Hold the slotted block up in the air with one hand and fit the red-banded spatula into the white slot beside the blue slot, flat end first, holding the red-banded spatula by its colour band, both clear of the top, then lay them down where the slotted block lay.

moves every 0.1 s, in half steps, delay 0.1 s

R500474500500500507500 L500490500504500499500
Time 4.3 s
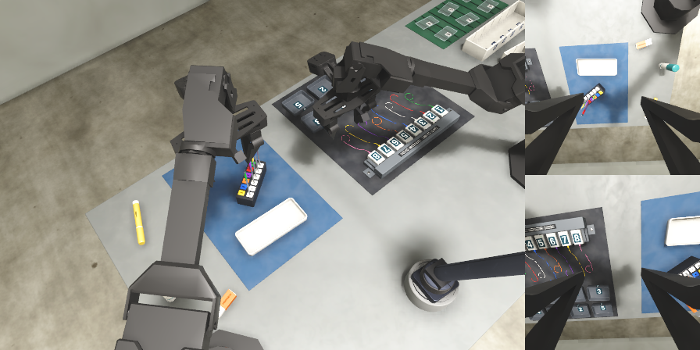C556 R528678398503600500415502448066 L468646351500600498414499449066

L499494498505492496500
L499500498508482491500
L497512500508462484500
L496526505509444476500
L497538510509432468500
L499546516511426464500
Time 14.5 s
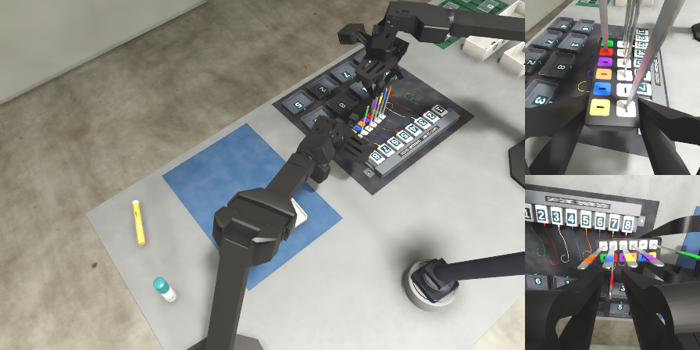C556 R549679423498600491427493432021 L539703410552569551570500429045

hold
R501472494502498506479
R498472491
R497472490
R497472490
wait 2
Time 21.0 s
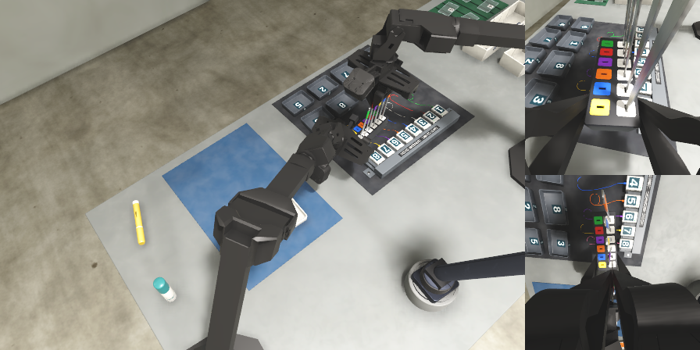C556 R546674409496599489567495426001 L539704410552569550570500428045

R497492500
R497490500
R497488500501500504500
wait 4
R502474499502500506500
R503464498502500509500
R506462498
R506460498
hold
hold
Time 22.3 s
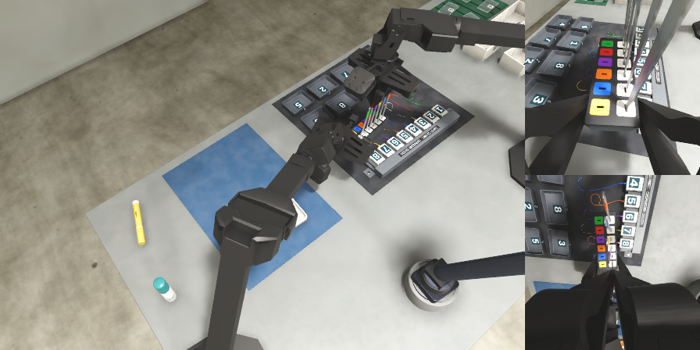C556 R546673409496599490567495426001 L539704410552569550570500428045

R502468499
R502470499
R502472499
R500474500
hold
R502476499
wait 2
L511448512
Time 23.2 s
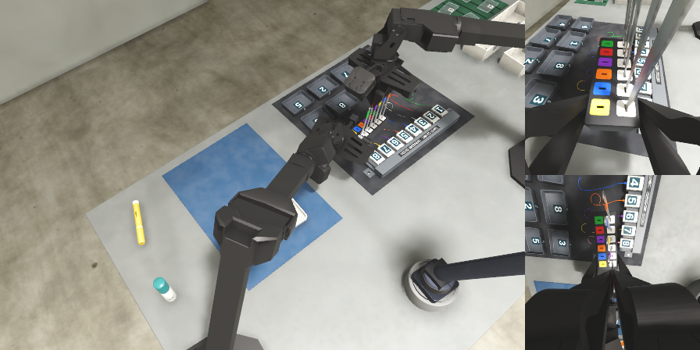C556 R545673409495599490567495426001 L539704410552569550570500428045

L514448509510500493500
hold
hold
L513450511511500494500
hold
L509450513
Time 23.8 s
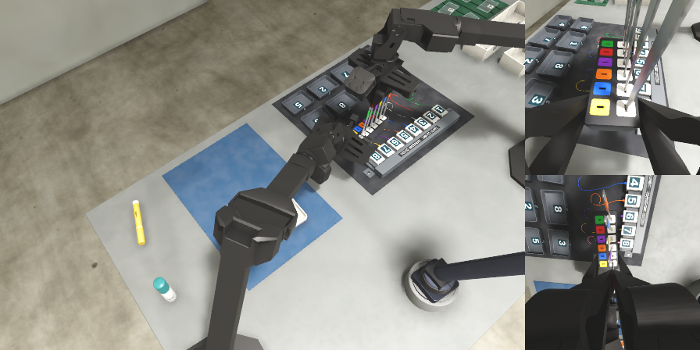C556 R545673409495599490567495426001 L540704410552569550570499429045

hold
hold
R499484498501500504500
R497492500501500502500
R497496500
R496500501500500500500
R494498499
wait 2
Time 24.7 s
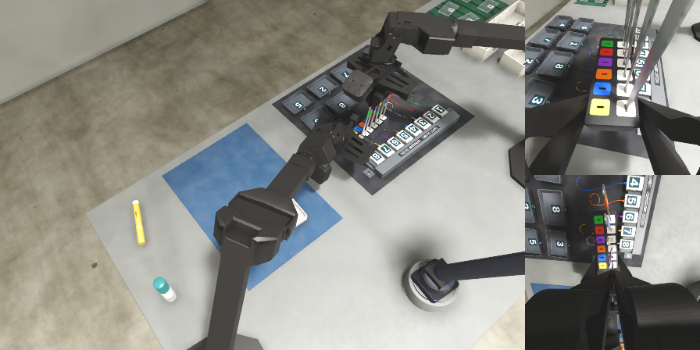C556 R545675409497599490567494426001 L540704410552569550570499429045

hold
R497484500
R497482500
R497480500
R497478500
R497478500500500507500 L507450512
L507450512
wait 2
R502478499502500506500
R505480496503500508500
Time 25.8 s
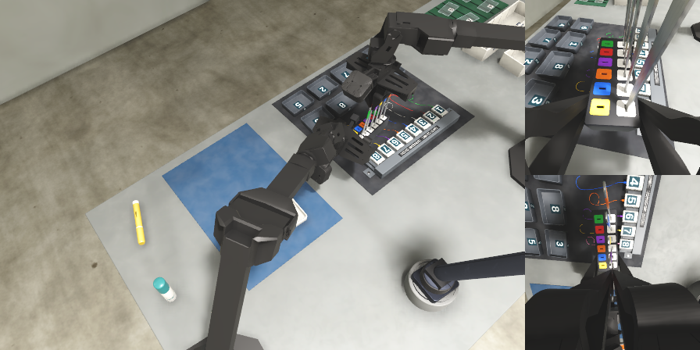C556 R545675409497599489567494426001 L540704410552569550570499428045

R504486495
R505490494504502509500
R504490495
R504488495
R502486496504500509500
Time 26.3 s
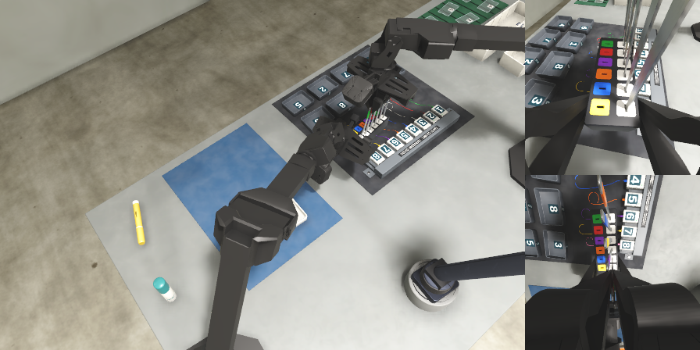C556 R546679409496599491566495425001 L540704410552569550570499428045

R501484494
R500482497
R500480497
hold
R500482497
hold
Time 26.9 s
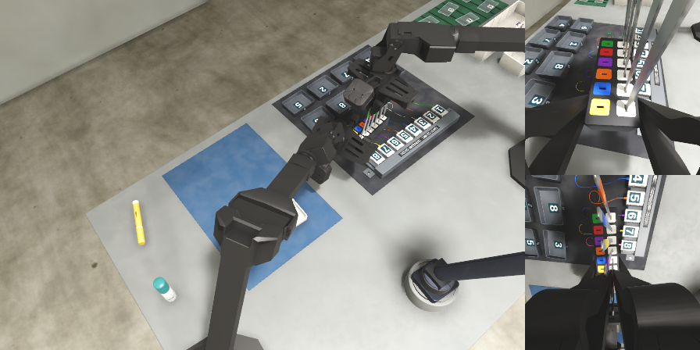C556 R546680409495600492566497425001 L540704410552569550570499428045

hold
R500480497501500504519
hold
hold
R500478497
R500466497
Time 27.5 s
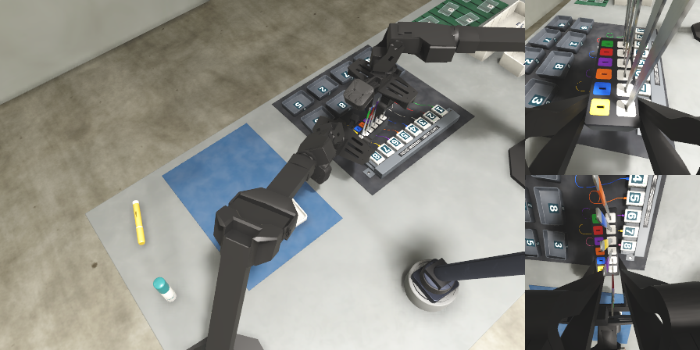C556 R546680408495600492566497425020 L540704410552569550570499428045

R499450498
R496428498
R499412498500502507500
R523404498
R552404496502502509500 L506450511
